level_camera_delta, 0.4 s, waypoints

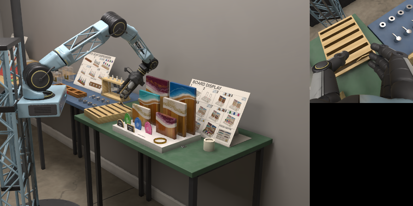R -213 698 2499, -65 74 -16, -7 15 99, 58, tips 0 -49 176, 30 34 178, 0 33 178, -30 33 178. Base. Camera 812, 0 29 96, 100 0 0

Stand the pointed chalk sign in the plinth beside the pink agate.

R498500499499522482471t500518500i500488500m500489500r500488500
